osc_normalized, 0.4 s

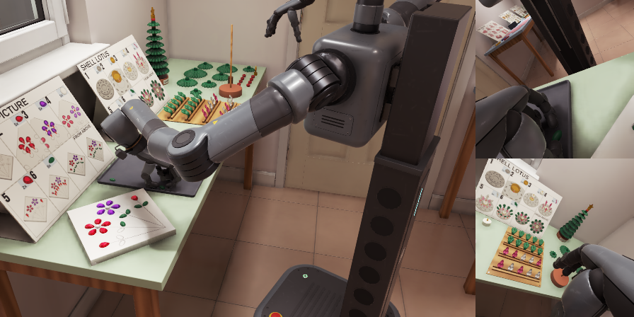R 418 -299 1096, 0 1 -100, 100 0 0, 96, tips 17 -13 122, 29 106 123, 6 107 125, -18 107 121. L 471 290 762, -5 4 -100, 68 73 0, 8, tips 17 -30 107, 25 -64 109, 6 -44 75, -13 -41 66. Camera -251 1021 1455, 46 -73 -50, -83 -55 3

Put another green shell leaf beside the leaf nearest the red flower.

[0.000, 0.000, 0.000, 0.000, 0.000, 0.000, -1.00, 0.000, 0.000, 0.000, 0.000, 0.000, 0.000, 0.000, 0.000, 0.000, 0.000, 0.000, 0.000, 0.002, 0.002, -0.006, 0.000, 0.000, 0.000, 0.98, 0.001, -0.021, 0.002, 0.001, 0.029, 0.000, 0.000, 0.000, 0.000, 0.000, 0.000, 0.000]
